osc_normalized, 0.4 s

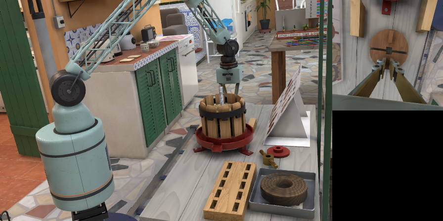R 824 37 46, 0 0 -100, -76 65 0, 13. Base. Camera 13 -1497 690, 27 91 -33, 94 -32 -13

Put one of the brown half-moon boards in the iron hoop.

[-0.023, -0.044, 0.337, 0.000, 0.000, 0.000, 1.00, 0.000, 0.000, 0.000]
